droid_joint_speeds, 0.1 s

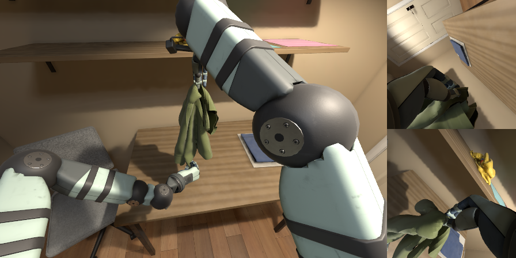R joints 145 -13 31 36 60 -60 -33, 597 -58 1339, 0 0 -100, 100 -1 0, 0, tips 13 29 105, 18 43 106, 4 40 106, -10 38 103. L joints 107 23 46 121 -18 50 -151, 522 -24 1011, 93 0 -38, -1 100 0, 0, tips 12 -30 106, 18 -41 105, 3 -41 106, -10 -39 103. Torso joints 768. Base. Head -5 38. Camera 142 -6 1514, 78 -7 -62, -8 -100 0

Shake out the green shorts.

[-0.16, 0.21, -0.02, 0.02, -0.13, 0.16, -0.09, 1.00, 0.000, 0.000, 0.000, 0.000, 0.000, 0.000, 0.000, 0.000, 0.000, 0.000, 0.000, 0.000, 0.66, 0.30, 0.36, 0.21, 1.42, -0.40, 1.47, 1.00, 0.000, 0.000, 0.000, 0.000, 0.000, 0.000, 0.000, 0.000, 0.000, 0.000, 0.000, 0.000, 0.000, 0.000, 0.000, 0.00, 0.00, 0.00]
